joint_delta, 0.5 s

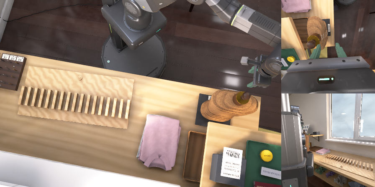R joints -14 44 37 0 99 153, 687 88 498, 0 0 -100, -65 76 0, 50. Torso joints 533. Base. Camera 623 -439 1478, -16 14 -98, 62 78 1

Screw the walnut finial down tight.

R426435610504455470500 B500500500
